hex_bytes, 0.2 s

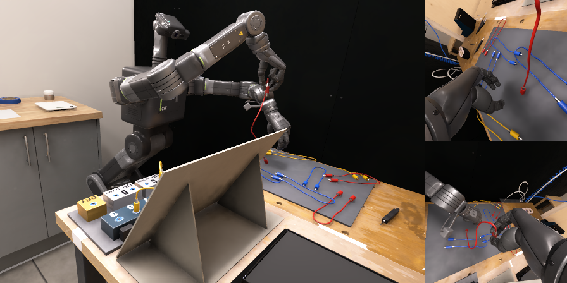R 201 88 915, -3 99 16, 99 0 17, 6, tips 15 35 124, 23 55 125, 6 57 125, -10 43 55, -22 42 51. L 299 333 1029, 16 97 17, -51 -6 86, 34, tips 15 -22 125, 24 -72 126, 6 -71 126, -10 -40 66, -21 -39 60. Base. Camera 1292, 3 32 95, 100 -8 0

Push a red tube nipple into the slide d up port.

7F97FC800800800800FFF80080080080080080080080080080080080080080080094482489B7AE7DD798A62800800800800800800800800800800800800800800800800800800
